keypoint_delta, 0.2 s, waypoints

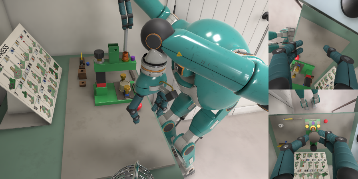R -20 249 738, 16 99 1, 24 -3 -97, 22, tips 0 -19 145, 12 20 147, -12 20 146. L 57 393 402, 0 100 0, -82 0 -57, 56, tips 0 37 145, 12 -36 147, -12 -36 147. Base. Camera 599, 3 61 80, 100 -5 0

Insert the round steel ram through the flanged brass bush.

R500510500504500486496500514t500526488i500479492m500482492 L501500500496500497503500502t500500500i500500500m500500500 B500500500
